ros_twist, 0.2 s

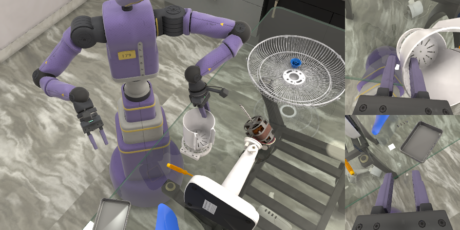R 389 -159 199, 77 26 -58, 32 -95 0, 28. L 283 238 147, 25 24 -94, 77 -63 4, 20. Camera 1139 -38 1259, -61 11 -78, 18 98 -1

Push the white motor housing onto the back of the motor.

right_twist: {linear: {x: 0.003, y: 0.000, z: 0.034}, angular: {x: 0.00, y: 0.00, z: 0.00}}
right_gripper: {position: 0.028}
left_twist: {linear: {x: 0.001, y: -0.001, z: 0.024}, angular: {x: 0.00, y: 0.00, z: 0.00}}
left_gripper: {position: 0.020}
